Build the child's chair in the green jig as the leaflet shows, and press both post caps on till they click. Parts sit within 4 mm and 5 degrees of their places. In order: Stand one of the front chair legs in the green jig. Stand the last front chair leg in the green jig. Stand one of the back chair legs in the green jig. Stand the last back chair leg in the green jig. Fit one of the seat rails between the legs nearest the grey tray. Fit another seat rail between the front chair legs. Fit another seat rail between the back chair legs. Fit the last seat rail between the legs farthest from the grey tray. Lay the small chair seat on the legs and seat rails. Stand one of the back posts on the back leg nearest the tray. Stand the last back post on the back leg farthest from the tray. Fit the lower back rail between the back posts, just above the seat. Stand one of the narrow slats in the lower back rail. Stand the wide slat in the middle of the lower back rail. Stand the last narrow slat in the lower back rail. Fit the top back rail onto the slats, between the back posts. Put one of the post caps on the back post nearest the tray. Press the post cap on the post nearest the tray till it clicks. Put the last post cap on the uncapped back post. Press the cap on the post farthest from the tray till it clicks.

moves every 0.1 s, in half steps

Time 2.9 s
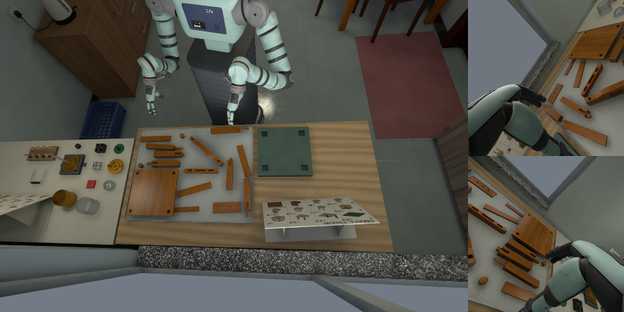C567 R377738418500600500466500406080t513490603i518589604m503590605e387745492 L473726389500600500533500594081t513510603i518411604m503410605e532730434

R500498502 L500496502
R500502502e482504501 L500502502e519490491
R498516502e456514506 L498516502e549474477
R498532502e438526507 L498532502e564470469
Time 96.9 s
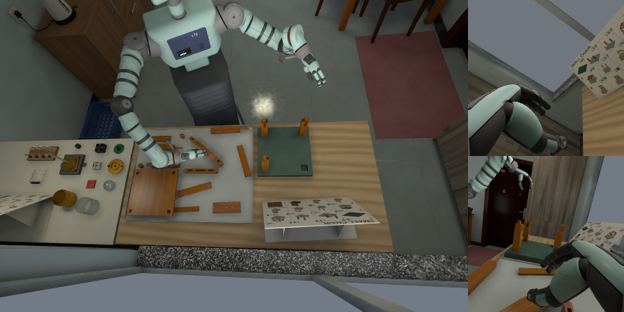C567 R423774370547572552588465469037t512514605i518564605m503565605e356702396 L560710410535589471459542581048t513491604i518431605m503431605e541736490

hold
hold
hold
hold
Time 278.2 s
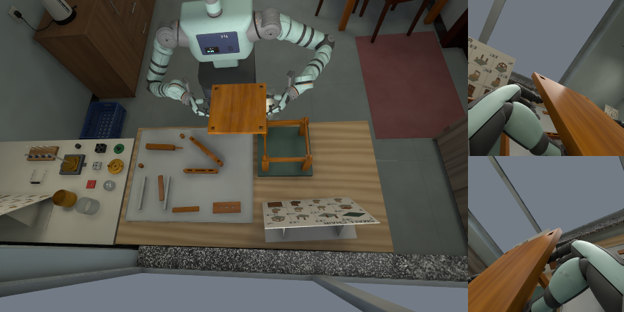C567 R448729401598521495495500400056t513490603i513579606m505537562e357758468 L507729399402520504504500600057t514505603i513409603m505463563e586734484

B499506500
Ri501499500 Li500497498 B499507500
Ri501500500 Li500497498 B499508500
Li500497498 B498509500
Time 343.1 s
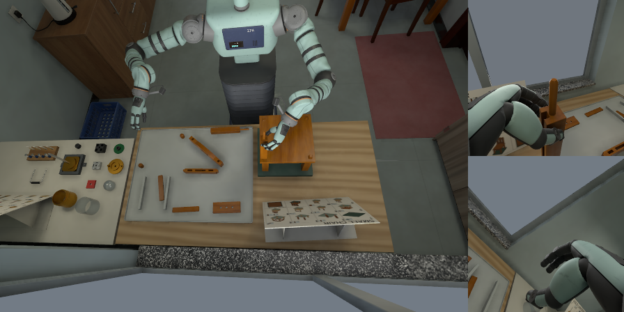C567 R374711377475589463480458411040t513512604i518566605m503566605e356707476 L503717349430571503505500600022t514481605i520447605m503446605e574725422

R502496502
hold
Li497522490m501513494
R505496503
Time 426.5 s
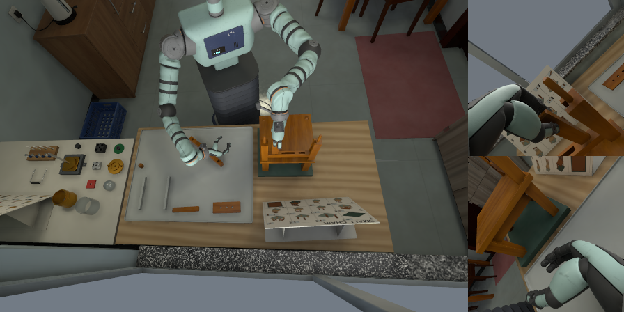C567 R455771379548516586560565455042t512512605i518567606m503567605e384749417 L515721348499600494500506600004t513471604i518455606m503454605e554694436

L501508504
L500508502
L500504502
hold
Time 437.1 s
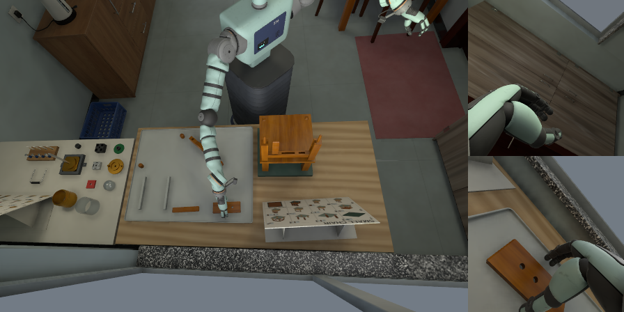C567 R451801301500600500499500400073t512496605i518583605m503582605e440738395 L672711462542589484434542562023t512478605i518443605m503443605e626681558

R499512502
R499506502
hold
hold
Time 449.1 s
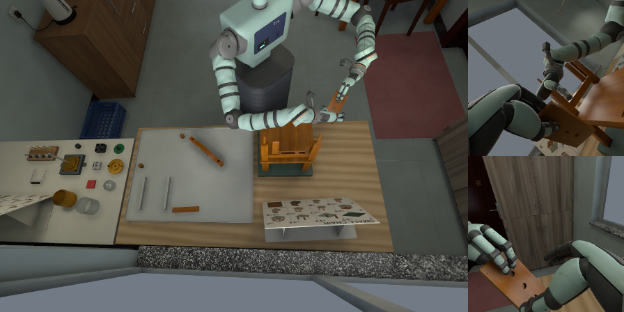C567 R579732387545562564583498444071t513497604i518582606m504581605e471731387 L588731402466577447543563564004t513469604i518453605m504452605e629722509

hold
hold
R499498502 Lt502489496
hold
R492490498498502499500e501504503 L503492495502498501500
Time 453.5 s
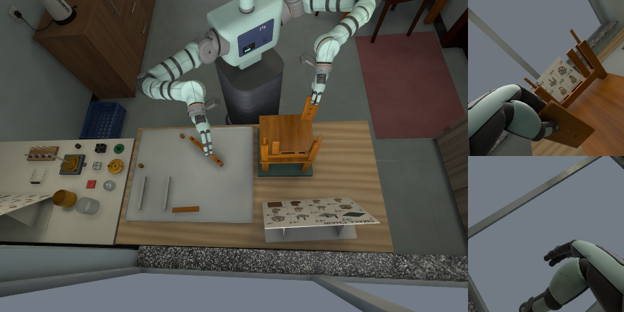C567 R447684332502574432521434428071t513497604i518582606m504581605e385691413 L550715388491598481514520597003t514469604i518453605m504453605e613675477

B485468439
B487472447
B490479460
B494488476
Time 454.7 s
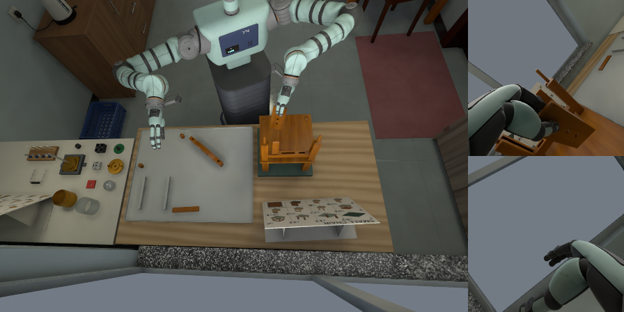C567 R410683341491574433510434426071t513497604i518582606m504581605e357691432 L521715381488598482528520594003t514469604i518453605m504453605e592675456

hold
L506494489502498500500
L508490473504494499500
L510488457507490495500
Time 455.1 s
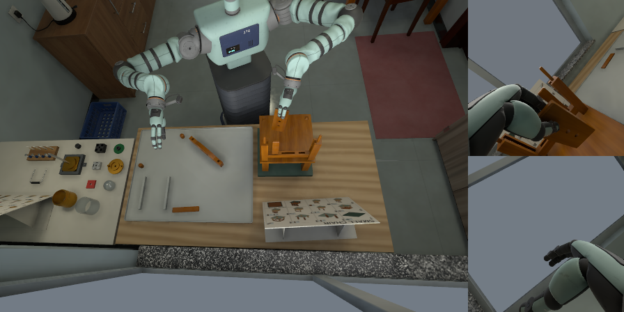C567 R411683341491574433511434426071t513497604i518582606m504581605e358691432 L522714376490598485525518595003t514469604i518453605m504453605e591675454

L514484439509486493500
L518480422513484494500
L522480412513482494500
L523480414511480491500
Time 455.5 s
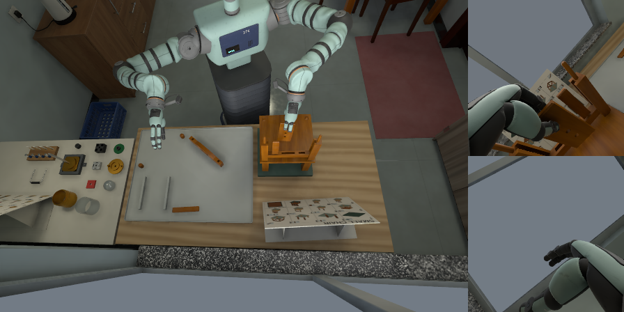C567 R411683341491574433510434426071t513497604i518582606m504581605e358691432 L527710358496600494514506599003t514469604i518453605m504453605e580673444

L522486424511482491500
L515504448507488495500
L508520469503492496500
L506524487
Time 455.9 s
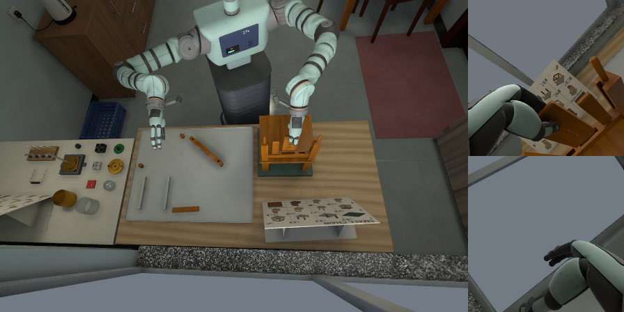C567 R411683341491574433510434426071t513497604i518582606m504581605e357691432 L529713348500600500506500600003t514469604i518453605m504453605e567675436

L504522501
L503512504
hold
hold
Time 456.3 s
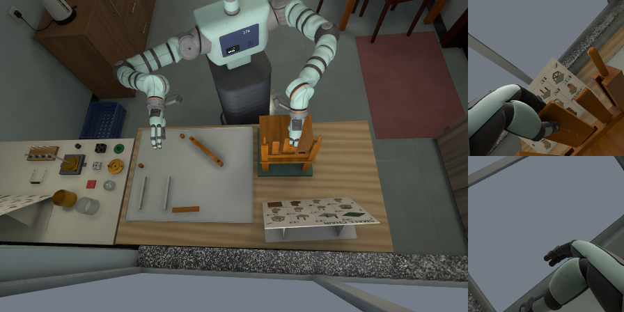C567 R411683341491574433511434426071t513497604i518582606m504581605e357691432 L530716348500600500505500600003t514469604i518453605m504453605e568676436

hold
hold
L499500504498502500500
L499502504
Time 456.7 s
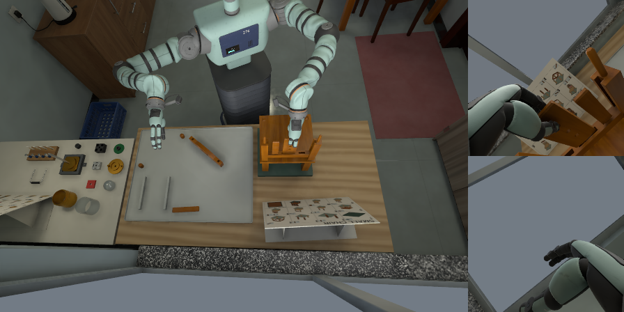C567 R411683341491574433510434426071t513497604i518582606m504581605e357691432 L529716347500600499506501600003t514469604i518453605m504453605e568676436

L499502504496502501500
L499502506496502501500
L499500504498502500500
hold
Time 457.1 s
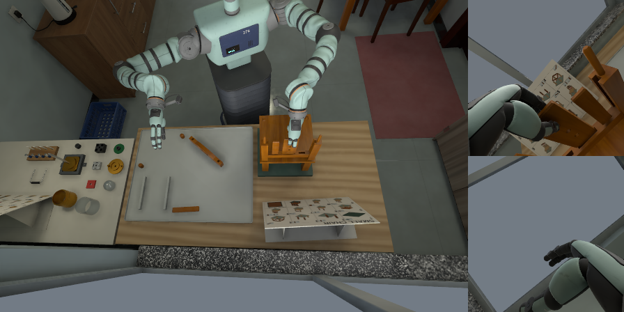C567 R411683341491574433511434426071t513497604i518582606m504581605e357691432 L529717347500600497508503600003t514469604i518453605m504453605e569677436

hold
L501496504
hold
L503500504
L503506504
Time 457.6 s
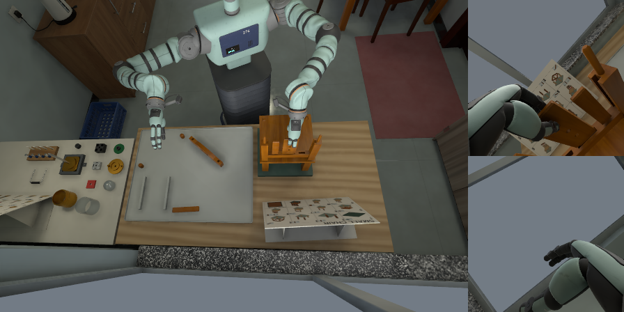C567 R411683341491574433511434426071t513497604i518582606m504581605e357691432 L529717348500600497508503600003t514469604i518453605m504453605e569677436

L503508504
L501506504
L499506504
L499506504
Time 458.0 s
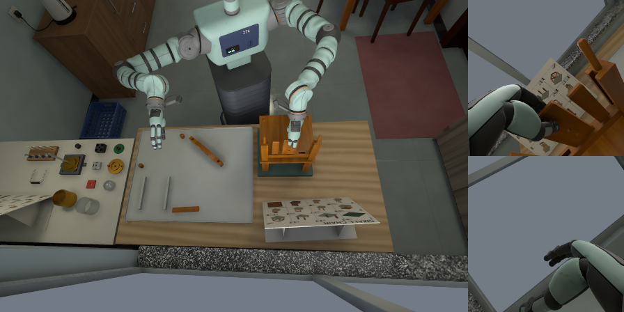C567 R411683341491574433511434426071t513497604i518582606m504581605e357691432 L529720348500600497508503600003t514469604i518453605m504453605e569678436

L501506504
L501506504
L502506502
L502506502
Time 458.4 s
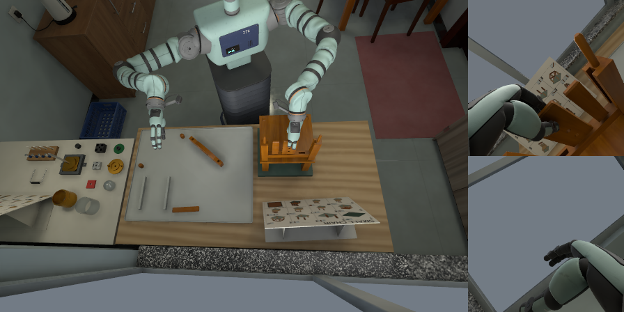C567 R411683341491574433511434426071t513497604i518582606m504581605e357691432 L529722348500600497508503600003t514469604i518453605m504453605e570679436

L501506504t500490497
L501506504
hold
L501500504
hold
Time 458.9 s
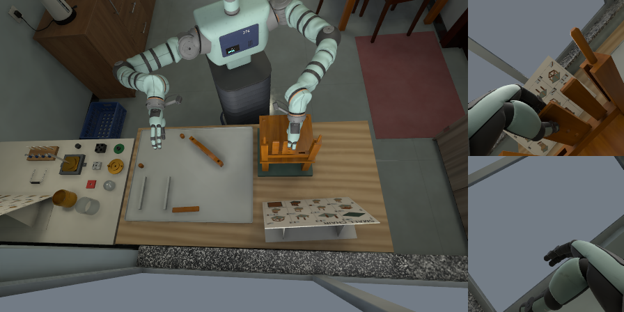C567 R411683341491574433511434426071t513497604i518582606m504581605e357691432 L529723348500600497508503600004t513469605i518453605m504453605e570680436

hold
L502498502t501492497i499506498m500503499
Lt500497499i500502499m500501499
Lt500501500i500499500m500499500
Lt500501500
Lt500502500i500498500m500498500
Lt500502500i500497500m500497500
Lt500506500i500494500m500494500
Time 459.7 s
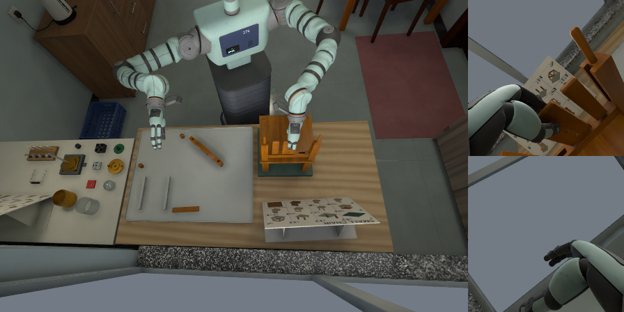C567 R411683341491574433511434426071t513497604i518582606m504581605e357691432 L529723348500600497508503600008t513472605i518451605m504450605e570680436

Lt500507500i500493500m500493500
Li500494500m500494500
hold
hold
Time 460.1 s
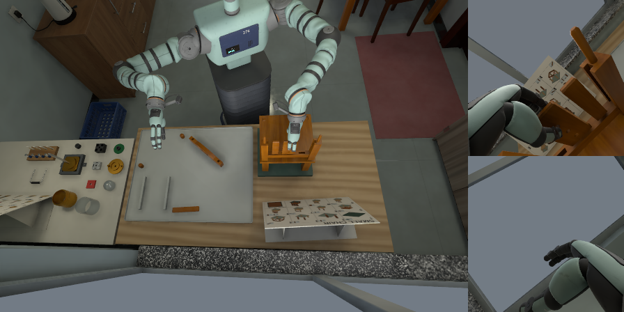C567 R411683341491574433511434426071t513497604i518582606m504581605e357691432 L529723348500600497508503600022t513478605i518444605m504443605e570680436

Li499499500
hold
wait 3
L501494504
L501480504
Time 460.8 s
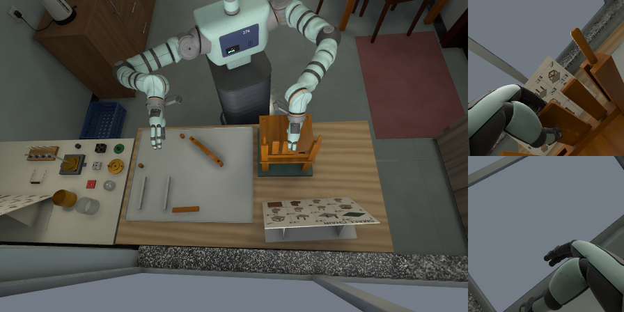C567 R411683341491574433511434426071t513497604i518582606m504581605e357691432 L529723348500600497508503600023t513478605i517443605m504443605e570680436

L501462504
L501446504
L501438506e492468503
L501448506
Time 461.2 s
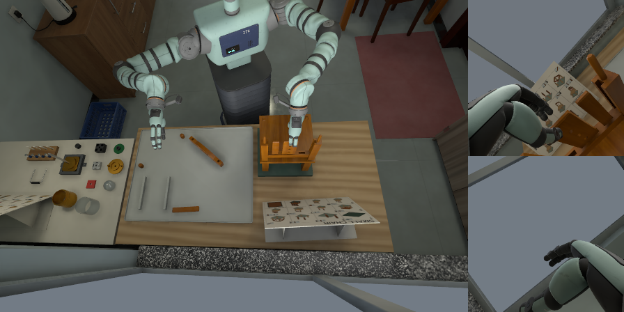C567 R411683341491574433511434426071t513497604i518582606m504581605e357691432 L529713348500600497508503600023t513478605i517443605m504443605e569675437

L501464504
L502480502
hold
hold
hold
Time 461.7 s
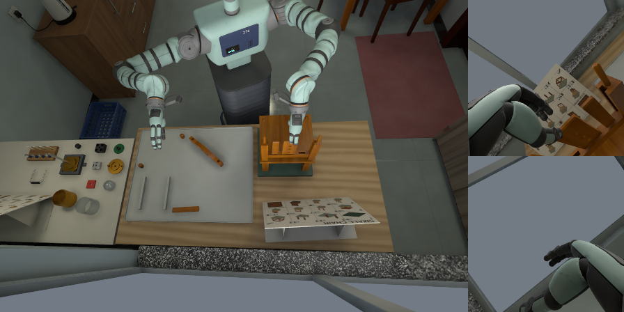C567 R411683341491574433511434426071t513497604i518582606m504581605e357691432 L529708348500600497508503600023t513478605i517443605m504443605e568673437

L504486517500500502500
L506470529499498504500
L510452544499496504500
L512440558499496504500
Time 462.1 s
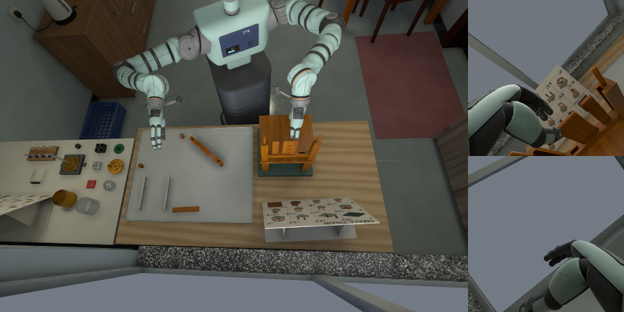C567 R411683341491574433511434426071t513497604i518582606m504581605e357691432 L530703353498600497506504600023t513478605i517443605m504443605e572669441

L513428570499496506500
L514420577501496506500
L516416579501494506500
L516416579501494506500
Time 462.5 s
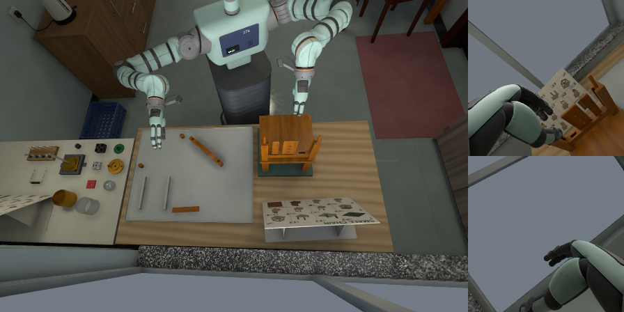C567 R411683341491574433511434426071t513497604i518582606m504581605e357691432 L533686369494600495502505600023t513478605i517443605m504443605e581660452

L520418579501494508500
L522420580501494508500
L525422582501492506500
L531424583501490506500
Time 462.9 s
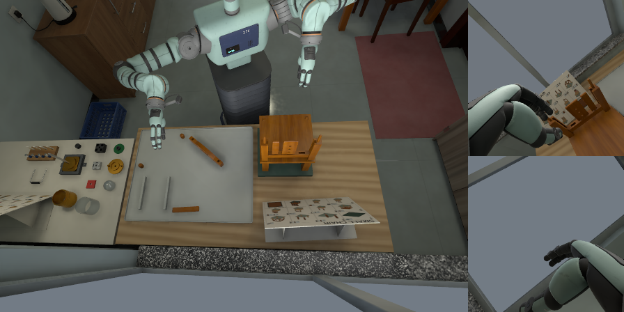C567 R411683341491574433511434426071t513497604i518582606m504581605e357691432 L537670386489599494496506600023t513478605i517443605m504443605e587652466

L537428584499490506500
L543432584497488506500
L553440584496486503500
L562450583496482501500
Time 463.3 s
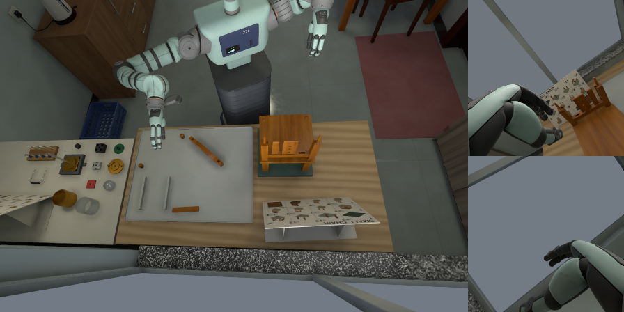C567 R411683341491574433511434426071t513497604i518582606m504581605e358691432 L546655404486598490487509599023t513478605i517443605m504443605e593648482

L572464580494480499500
L581476575492480497500
L588492566493478495500
L593508557491476491500
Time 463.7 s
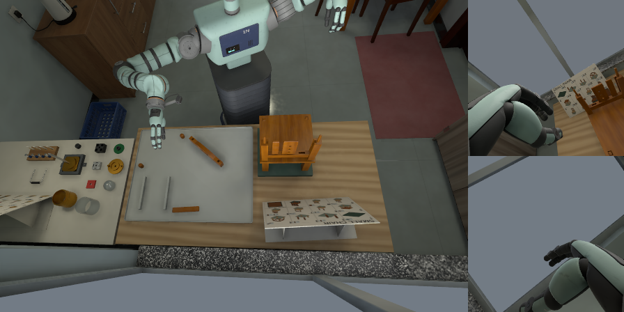C567 R411683341491574433511434426071t513497604i518582606m504581605e358691432 L564651419490598481471515595023t513478605i517443605m504443605e600652499

L595528543492478487500
L593544530492480485500
L587556515494482483500
L583566501494486483500
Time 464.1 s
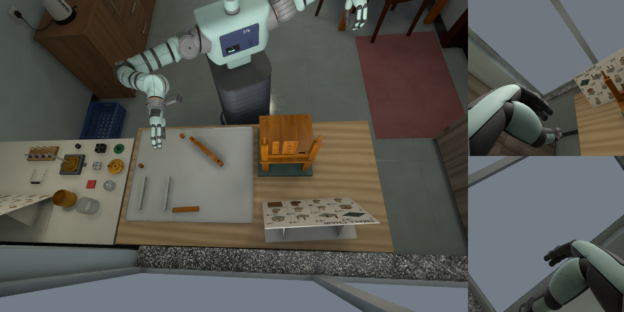C567 R411683341491574433511434426071t513497604i518582606m504581605e358691432 L584660426504597474459525588023t513478605i517443605m504443605e604662513

L574574490494488483500
L567578483496490483500
L562582476496492483500
L556584471496494485500
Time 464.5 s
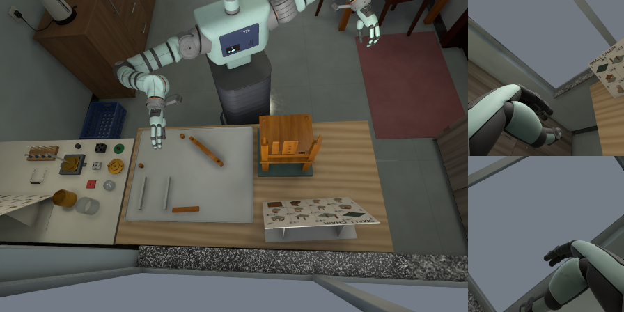C567 R411683341491574433511434426071t513497604i518582606m504581605e358691432 L601678421518594472456533584023t513478605i517443605m504443605e605669520

L553586467498496488500
L551586466498496488500
L549582466498496488500
L545578466498496488500
